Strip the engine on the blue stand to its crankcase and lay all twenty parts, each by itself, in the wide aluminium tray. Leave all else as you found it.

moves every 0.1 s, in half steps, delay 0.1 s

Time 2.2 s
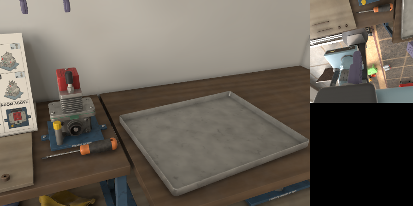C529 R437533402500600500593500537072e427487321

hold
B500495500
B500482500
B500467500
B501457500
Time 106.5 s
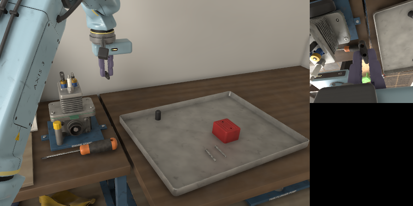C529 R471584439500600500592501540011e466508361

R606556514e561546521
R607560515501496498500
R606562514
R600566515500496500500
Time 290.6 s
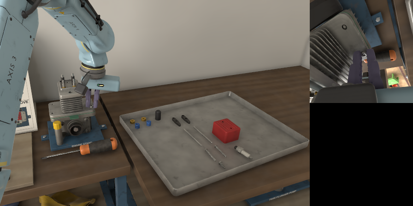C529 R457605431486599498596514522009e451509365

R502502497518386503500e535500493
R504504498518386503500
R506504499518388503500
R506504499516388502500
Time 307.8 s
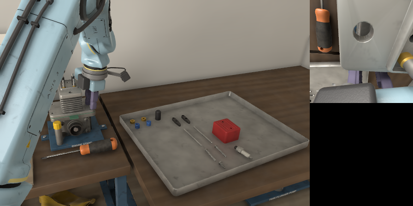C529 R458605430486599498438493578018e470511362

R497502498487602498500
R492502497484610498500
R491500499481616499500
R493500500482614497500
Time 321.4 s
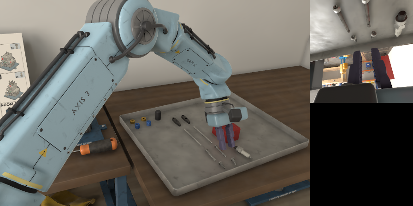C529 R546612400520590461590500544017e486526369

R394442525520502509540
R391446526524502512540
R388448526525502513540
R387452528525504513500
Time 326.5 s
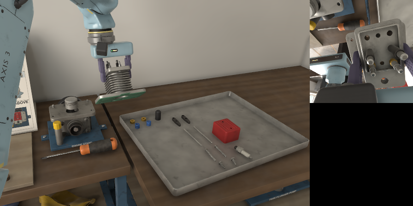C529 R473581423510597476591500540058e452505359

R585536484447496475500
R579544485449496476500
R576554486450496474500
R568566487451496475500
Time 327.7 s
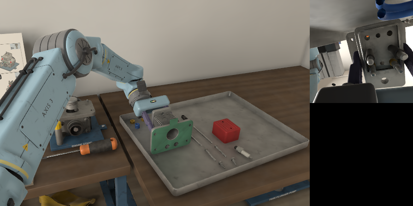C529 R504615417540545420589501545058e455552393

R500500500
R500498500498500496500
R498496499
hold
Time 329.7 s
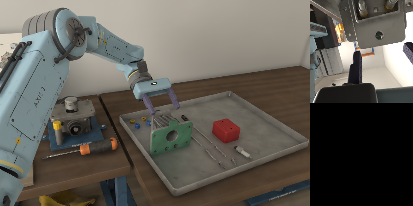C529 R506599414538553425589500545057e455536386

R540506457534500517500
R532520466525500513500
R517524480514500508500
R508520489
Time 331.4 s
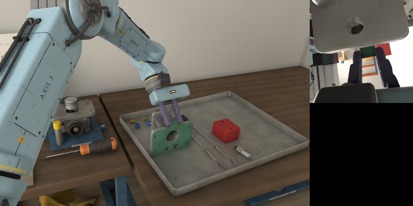C529 R515603407532571437589500545023e464526377

R510502483520500509500
R513506475530500514500
R514508473533500516500
R514510470534500517500
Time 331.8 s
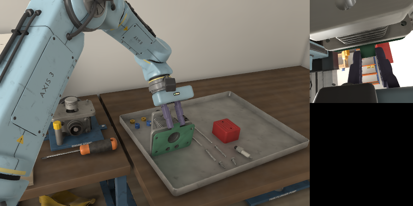C529 R516604404527580447589500545023e468519371

R514512470534500517500
R514514473534500517500
R513516475533500516500
R513518475533500516500
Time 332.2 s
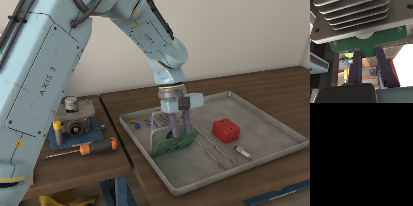C529 R519606398515594470590500545023e475510358

R512520476533500516500
R512518479531500515500
R509514484526500511500
R507508490515500506500
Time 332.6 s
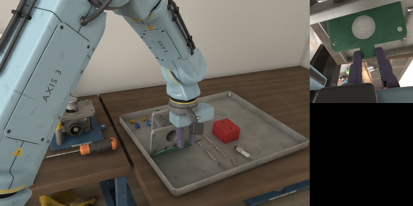C529 R522610393504600493590500544023e483505346

R502502497
hold
hold
R504506491497500500500
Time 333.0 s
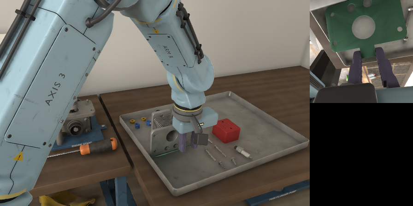C529 R522611391501600500590499544023e485505343

R508514481496500499500
R513522475492500497500
R515526472491500496500
R515528472489500495500
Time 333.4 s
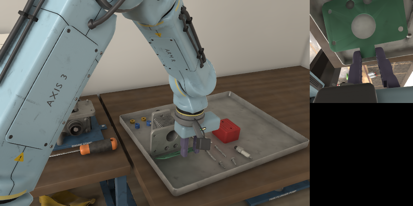C529 R524613388501600498590500545023e486505344

R514530473489500495500
R511532478489500495500
R507532483489500495500
R506528487492500494500
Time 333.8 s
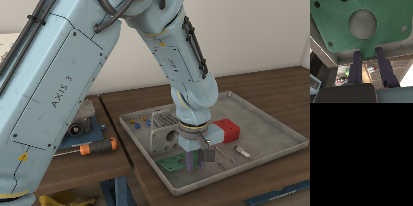C529 R527620383504599491590500544023e488508347

R505524493493500495500
R502516497494500498500
R501512498494500498500
hold
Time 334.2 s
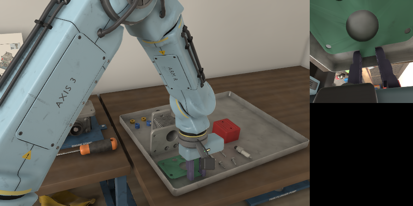C529 R528625381507599486590500544023e488511351

R500504500
hold
hold
R500500500500500500510
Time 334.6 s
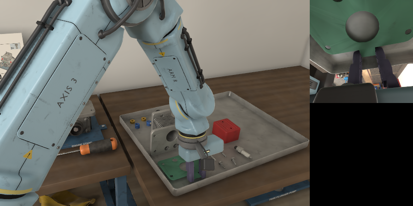C529 R528626381508598484590500544023e488512352

R500500500500500500509
hold
hold
hold
hold
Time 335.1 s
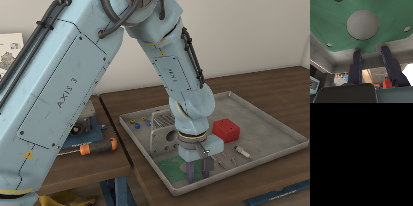C529 R528626381508598485590500544032e488512352

R497488500
R494474501
R480452511
R463434525502500501500
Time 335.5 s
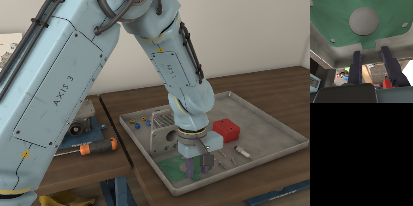C529 R526620382508598484590500544032e485508350

R443426538504502501500
R429430548504502501486
R421438556503502502500
R417444559505502503500
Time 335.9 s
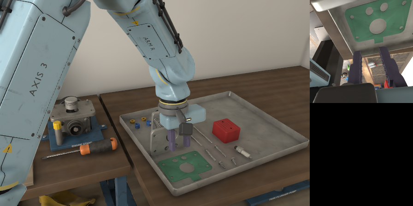C529 R514607390507599487590499544025e477502346

R414450559505502503500
R412454562505502503500
R412460562503502502500
R412464562505504503500e471498509
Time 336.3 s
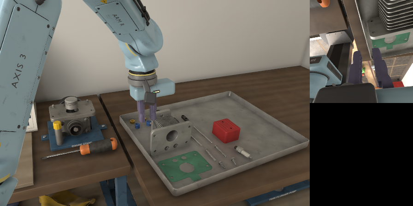C529 R495596403505599490591500542018e466499346

R408468564505504503500
R408472564505502503500
R408478564505502503500
R404482566506502502500
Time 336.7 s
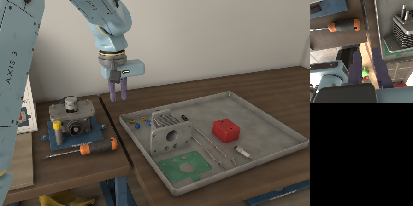C529 R475589417503600494592500540018e460499349

R405490565504502501500
R405500565503502502500
R412518562505502503500
R418534557
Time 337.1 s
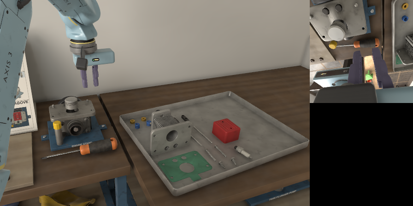C529 R454588431501600497592500539018e452503356

R435552547504502501500
R457562533
R478556517
R492540504502500501500
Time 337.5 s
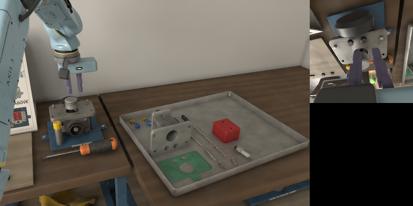C529 R442599439501600499593500537018e446510366

R498522499
hold
hold
hold
R502508501
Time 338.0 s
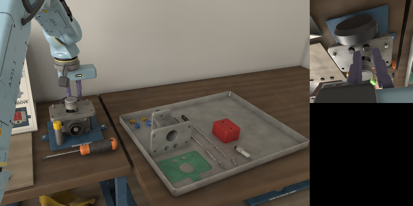C529 R441603440500600500593500538018e446512368

R503516500
R503520500
R500516500
R502510501
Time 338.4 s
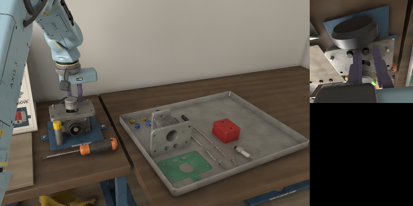C529 R442607440500600500593500537018e446514369

R503502502502500501491
R504500501
R502500501500500500500
R500500500498500499496
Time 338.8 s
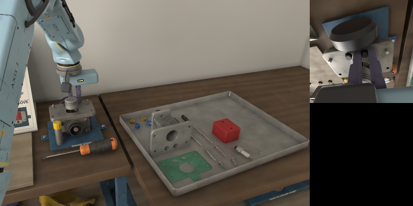C529 R442607440500600500593500537011e447514369

R500500500
hold
R500500500500500500505
hold
R500500500
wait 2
R500488500
R500476500
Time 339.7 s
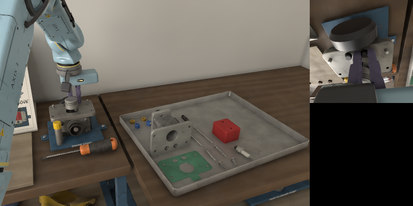C529 R442607440500600500593500537011e446514370

R504466501
R517466504
R547472509
R579486517500498500500
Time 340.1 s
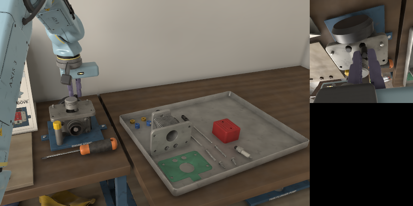C529 R444601440500600500593500537011e447512368

R606498524500496500500
R616506526
R621512527502496501500
R618516527502496501500
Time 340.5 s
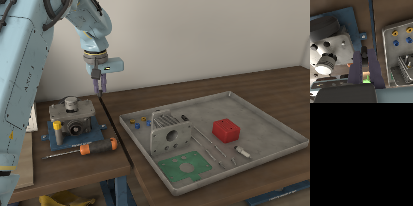C529 R464599445500600500592500539011e457516370

R619520526500496500500
R618526527500496500500
R616532526501496498500
R612538526501496498500
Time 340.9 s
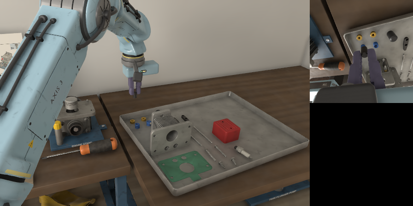C529 R490604451499600500591501542011e470527376

R601548523500496500500
R587556520
R552558513
R523554506501498498500
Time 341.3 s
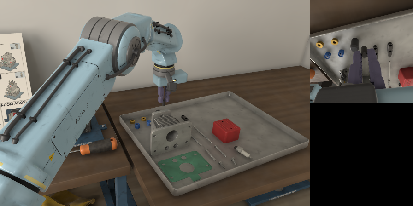C529 R513614456499600500590501544011e482545382

R505538503
R500522500
R500508500
R500502500
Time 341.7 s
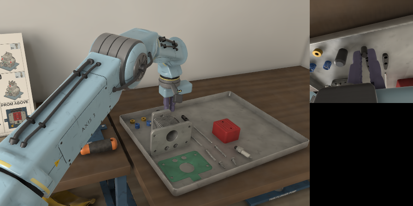C529 R516622457500600500589500545011e484551384

hold
hold
R500498500500500500510
R500500500500500500507
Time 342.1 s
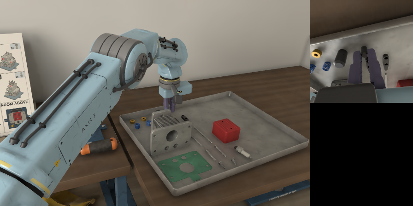C529 R516623457500600500589500545011e485551384

hold
hold
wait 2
R498486499
R492470497
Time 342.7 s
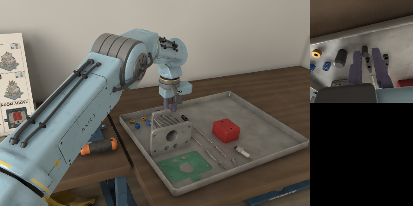C529 R516623457500600500589500545018e485551384

R473448493500502500500
R449438488500502500503
R422436482500502500500
R401442476500504500500
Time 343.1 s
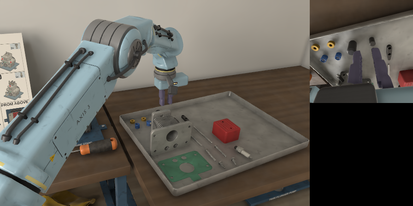C529 R510613455500600500590500544018e481541381

R391450474
R388458472499504502500e447430467
R385464472499504502500
R385470472
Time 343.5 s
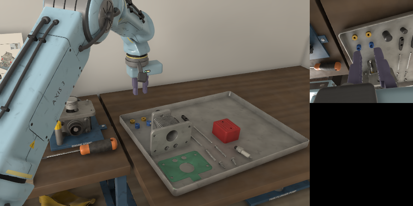C529 R487602450500600501591500542021e469524374

R382476473500504500500
R380480471
R380486471498504499500
R382496473
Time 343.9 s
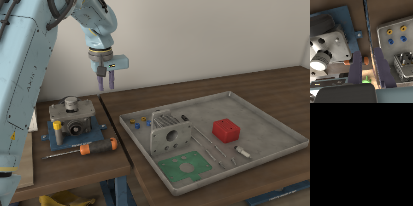C529 R461596443500600501592500539021e456513368

R394510476499502502500
R407524478
R440540484500502500500
R472548495
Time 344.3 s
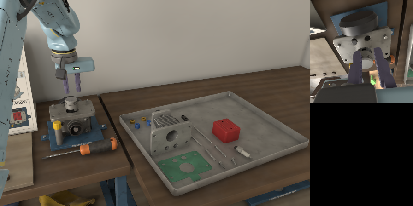C529 R438598438500600500593500538021e445509365

R493542500
R500528500
R504514501
R508506503500500500489
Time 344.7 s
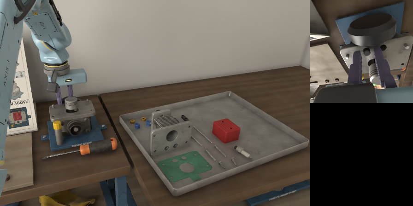C529 R435606437500600500593500537021e443512368

hold
hold
hold
R500498500500500500497
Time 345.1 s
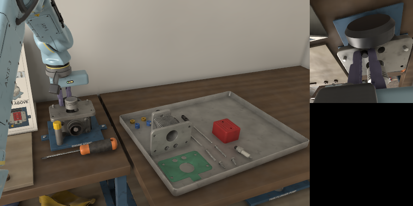C529 R436607437500600500593500537011e443512368

R500498500500500500497
hold
hold
R500490500
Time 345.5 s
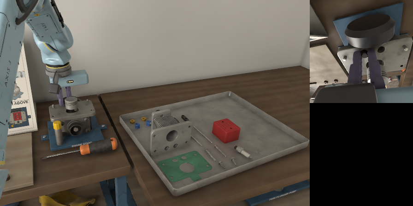C529 R436607437500600500593500537011e443512368

R500474500
R503452500
R510436500
R534428500
